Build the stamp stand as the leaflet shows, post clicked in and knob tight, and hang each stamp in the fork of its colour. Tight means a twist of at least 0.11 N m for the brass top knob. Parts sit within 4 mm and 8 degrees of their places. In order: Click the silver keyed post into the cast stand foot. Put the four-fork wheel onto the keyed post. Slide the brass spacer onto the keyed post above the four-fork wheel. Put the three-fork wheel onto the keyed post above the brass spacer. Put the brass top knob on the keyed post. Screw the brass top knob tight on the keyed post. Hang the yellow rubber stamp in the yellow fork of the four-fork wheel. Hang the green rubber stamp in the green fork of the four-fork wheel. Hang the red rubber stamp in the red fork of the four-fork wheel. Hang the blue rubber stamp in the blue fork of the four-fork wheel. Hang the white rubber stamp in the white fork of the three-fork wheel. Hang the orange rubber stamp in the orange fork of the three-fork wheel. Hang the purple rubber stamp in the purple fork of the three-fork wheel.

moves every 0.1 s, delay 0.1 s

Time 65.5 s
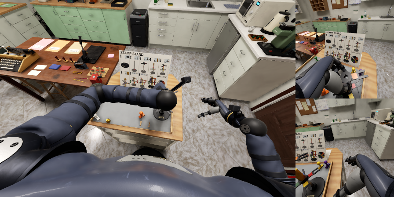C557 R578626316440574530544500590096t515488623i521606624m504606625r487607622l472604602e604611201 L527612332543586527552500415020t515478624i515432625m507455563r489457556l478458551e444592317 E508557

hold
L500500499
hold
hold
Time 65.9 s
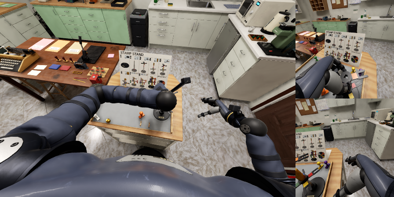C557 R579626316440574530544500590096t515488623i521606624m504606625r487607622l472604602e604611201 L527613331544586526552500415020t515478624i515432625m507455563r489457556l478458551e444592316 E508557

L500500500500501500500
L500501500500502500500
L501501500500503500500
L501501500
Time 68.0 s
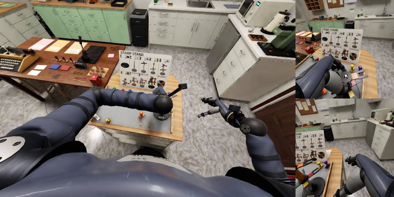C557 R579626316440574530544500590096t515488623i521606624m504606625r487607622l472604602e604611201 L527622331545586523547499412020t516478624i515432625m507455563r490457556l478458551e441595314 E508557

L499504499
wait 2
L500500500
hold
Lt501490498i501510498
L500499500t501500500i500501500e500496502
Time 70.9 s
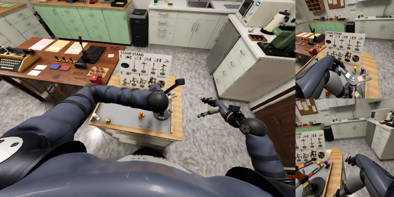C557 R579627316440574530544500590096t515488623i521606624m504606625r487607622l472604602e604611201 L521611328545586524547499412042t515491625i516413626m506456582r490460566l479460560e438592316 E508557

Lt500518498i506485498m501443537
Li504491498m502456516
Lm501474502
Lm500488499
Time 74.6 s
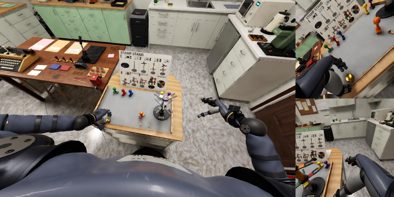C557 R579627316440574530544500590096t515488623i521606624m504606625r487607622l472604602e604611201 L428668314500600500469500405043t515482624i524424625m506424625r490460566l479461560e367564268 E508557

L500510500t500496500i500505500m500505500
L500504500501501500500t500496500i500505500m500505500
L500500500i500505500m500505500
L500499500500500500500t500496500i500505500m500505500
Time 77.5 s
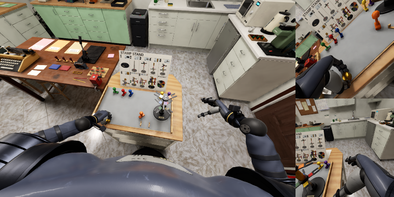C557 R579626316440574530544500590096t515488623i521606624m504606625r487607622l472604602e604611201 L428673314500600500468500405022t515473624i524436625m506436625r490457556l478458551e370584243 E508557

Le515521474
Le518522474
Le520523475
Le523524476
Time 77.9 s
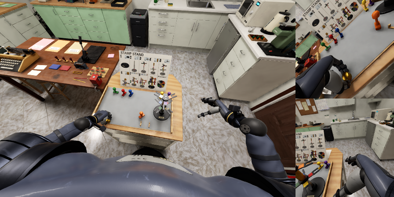C557 R579627316440574530544500590096t515488623i521606624m504606625r487607622l472604602e604611201 L428673314500600500468500405022t515473624i524436625m506436625r490457556l478458551e376593232 E508557

Le517517484
hold
hold
L501498500
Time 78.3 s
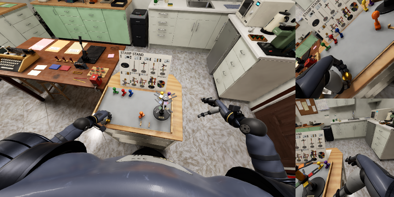C557 R579626316440574530544500590096t515488623i521606624m504606625r487607622l472604602e604611201 L428673314500600500468500405022t515473624i524436625m506436625r490457556l478458551e383600225 E508557

L502487501
L506475501
L520469503
L535469506
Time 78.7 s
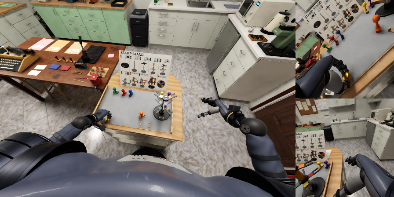C557 R579626316440574530544500590096t515488623i521606624m504606625r487607622l472604602e604611201 L429668315500600500468500405022t515473624i524436625m506436625r490457556l478458551e382598225 E508557

L543470508
L543473508
L528483505
L510493502
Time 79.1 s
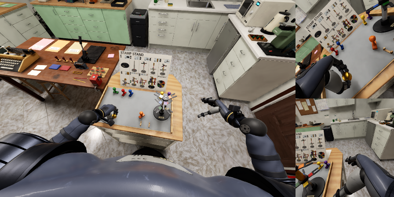C557 R579626316440575530544500590096t515488623i521606624m504606625r487607622l472604602e604611201 L443656317500600500468500405022t515473624i524436625m506436625r490457556l478458551e388607231 E508557

hold
L499500499500500499500
hold
hold
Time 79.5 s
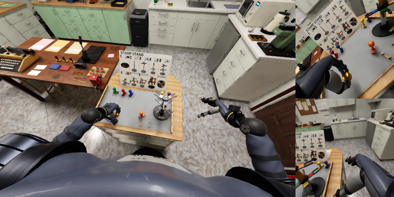C557 R579626316440574530544500590096t515488623i521606624m504606625r487607622l472604602e604611201 L448653318500600500468500405022t515473624i524436625m506436625r490457556l478458551e390609232 E508557

Le512509493
L500500501e524517486
L500500500e530519484
Le531518485
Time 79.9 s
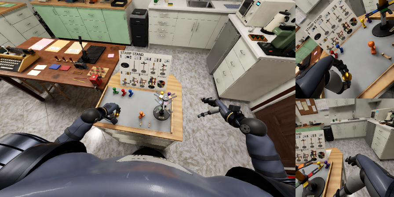C557 R579626316440574530544500590096t515488623i521606624m504606625r487607622l472604602e604611201 L448654318500600500468500405022t515473624i524436625m506436625r490457556l478458551e394612229 E508557

Le533517486
Le534516488
Le526511492
hold
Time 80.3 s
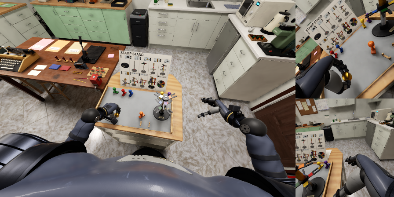C557 R579627316440574530544500590096t515488623i521606624m504606625r487607622l472604602e604611201 L448654318500600500468500405022t515473624i524436625m506436625r490457556l478458551e408620223 E508557

hold
L503498500
L520488503
L538477507
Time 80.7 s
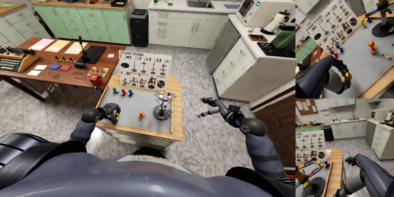C557 R579627316440574530544500590096t515488623i521606624m504606625r487607622l472604602e604611201 L448654318500600500468500405022t515473624i524436625m506436625r490457556l478458551e411621223 E508557

L547472509
L549472509t502489497m500504499
L548472509e530514541
L547472508e523509548
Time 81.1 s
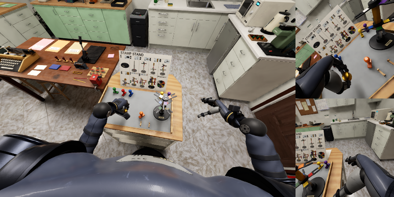C557 R578627316440574530544500590096t515488623i521606624m504606625r487607622l472604602e604611201 L466643321500600500468500405022t515473624i524436625m506436625r490457556l478458551e423628234 E508557

L547472508e516504555
L547472508e514498561
L547472509e515492564
L547472509e518487564
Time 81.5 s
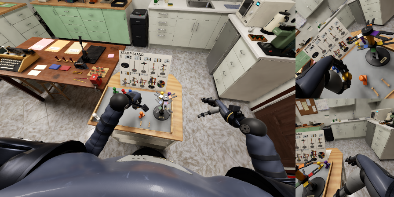C557 R579626316440575530544500590096t515488623i521606624m504606625r487607622l472604602e604611201 L487631324500600500469500405022t516473624i524435626m506436625r490457556l478458551e432630257 E508557

L547472508e522481562
L547472508e525476560
L547472508e528471556
L547473508e529468551
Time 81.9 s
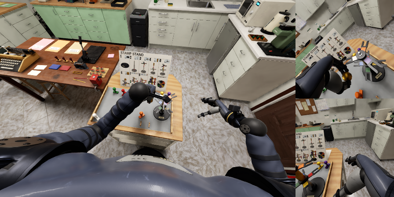C557 R579627316440574530544500590096t515488623i521606624m504606625r487607622l472604602e604611201 L507620328500600500469500405022t516473624i524435626m506436625r490457556l478458551e441623284 E508557

L543478507e527468542
L537486506e521472531
L522500504t500490498e506482519
L508510501e493491509
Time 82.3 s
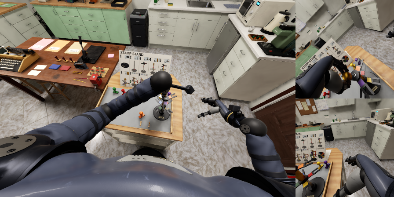C557 R578627316440574530544500590096t515488623i521606624m504606625r487607622l472604602e604611201 L525611331499600500469500405022t516473624i524435626m506436625r490457556l478458551e452609302 E508557

L499510500e491498503
Le495500501
hold
hold
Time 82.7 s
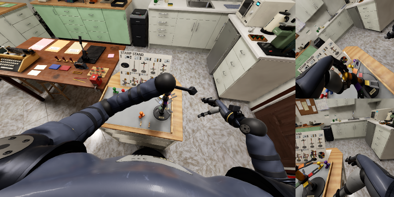C557 R579626316440575530544500590096t515488623i521606624m504606625r487607622l472604602e604611201 L528614331500600500468500405022t515473624i524435626m506436625r490457556l478458551e451607305 E508557

hold
hold
L499503500e497499501
L499505499500500499500e493498502
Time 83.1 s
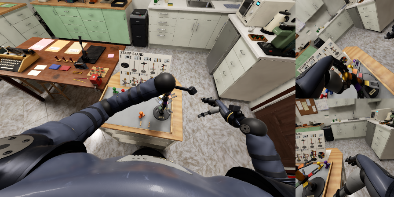C557 R578626316440574530544500590096t515488623i521606624m504606625r487607622l472604602e604611201 L528614331500600500468500405022t515473624i524435626m506436625r490457556l478458551e450607305 E508557

L500505499e493497503
L500505500e494496504
L500504500e494495505
L500504500e494495504
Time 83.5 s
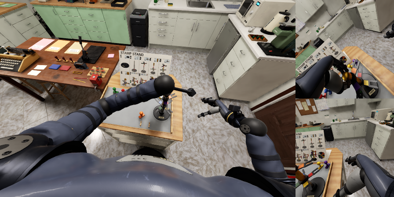C557 R579626316440574530544500590096t515488623i521606624m504606625r487607622l472604602e604611201 L528616331501600500468500405022t515473624i524435626m506436625r490457556l478458551e448606306 E508557

L500504500e495495504
L499504500e495496504
Le497497503
hold
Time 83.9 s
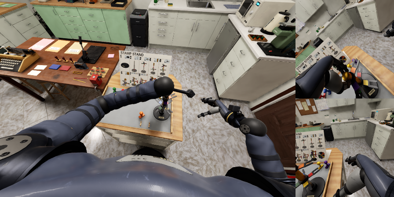C557 R579627316440574530544500590096t515488623i521606624m504606625r487607622l472604602e604611201 L528618331501600500468501405022t515473624i524436626m506436625r490457556l478458551e446604308 E508557

hold
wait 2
Ri499500500m500493500r500499500
Ri497500500m500467494r500480501l501492504
Ri495500500m501444473r501448487l503463506
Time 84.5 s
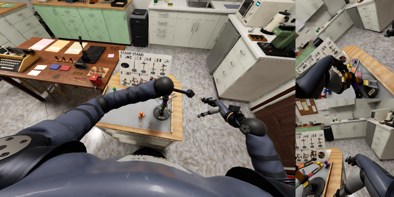C557 R579627316440574530544500590096t515488623i521606624m504606625r487607622l472604602e604611201 L528618331501600500468501405022t515473624i524436626m506436625r490457556l478458551e445603308 E508557

Ri495500500m502449457r502437457l507439486 L500501500
Rm501472460r502458447l506446460
Rm501492478r502486460l505473455
Rm501498492r501499487l501496473 Lt502490497
